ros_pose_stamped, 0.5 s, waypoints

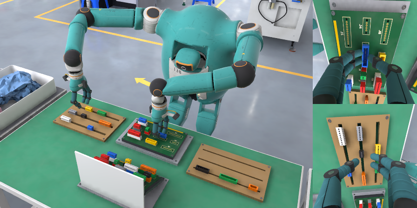R 464 -385 89, -5 1 -100, -100 1 5, 26, tips 0 -22 145, 12 21 146, -12 21 147. L 455 11 60, -7 1 -100, 100 0 -7, 10, tips 0 14 145, 12 -12 146, -12 -12 147. Base. Camera 1302 400 880, -73 -35 -58, -44 90 2
right_pose: {position: {x: 0.4639, y: -0.3854, z: 0.0894}, orientation: {x: 0.704, y: -0.710, z: -0.018, w: 0.015}}
right_gripper: {position: 0.0256}
right_thumb: {thumb_x: 0.0000, thumb_y: -0.0219, thumb_z: 0.1452}
right_index: {index_x: 0.0115, index_y: 0.0208, index_z: 0.1463}
right_middle: {middle_x: -0.0115, middle_y: 0.0207, middle_z: 0.1466}
left_pose: {position: {x: 0.4552, y: 0.0107, z: 0.0605}, orientation: {x: -0.708, y: -0.705, z: 0.022, w: 0.026}}
left_gripper: {position: 0.0096}
left_thumb: {thumb_x: 0.0000, thumb_y: 0.0144, thumb_z: 0.1450}
left_index: {index_x: 0.0115, index_y: -0.0124, index_z: 0.1463}
left_middle: {middle_x: -0.0115, middle_y: -0.0121, middle_z: 0.1467}
base: {forward: 0.0000, left: 0.0000, turn_left: 0.000}

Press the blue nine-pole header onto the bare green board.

right_pose: {position: {x: 0.4729, y: -0.4461, z: 0.0577}, orientation: {x: 0.707, y: -0.707, z: -0.016, w: 0.017}}
right_thumb: {thumb_x: 0.0000, thumb_y: -0.0215, thumb_z: 0.1452}
right_index: {index_x: 0.0115, index_y: 0.0210, index_z: 0.1462}
right_middle: {middle_x: -0.0115, middle_y: 0.0208, middle_z: 0.1466}
left_pose: {position: {x: 0.4552, y: 0.0112, z: 0.0607}, orientation: {x: -0.708, y: -0.705, z: 0.022, w: 0.026}}
left_gripper: {position: 0.0000}
left_thumb: {thumb_x: 0.0000, thumb_y: -0.0013, thumb_z: 0.1380}
left_index: {index_x: 0.0115, index_y: -0.0004, index_z: 0.1414}
left_middle: {middle_x: -0.0115, middle_y: 0.0008, middle_z: 0.1408}
